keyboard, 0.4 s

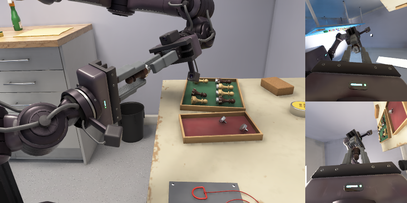R -36 158 462, 66 -13 74, -4 98 20, 26. L -14 153 487, -61 13 -78, 73 -29 -62, 31. Camera 350, -2 43 90, 100 5 0

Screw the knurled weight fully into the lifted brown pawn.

R> a1 r1 k31 e7 l39 x26 L> i31 q7 j39
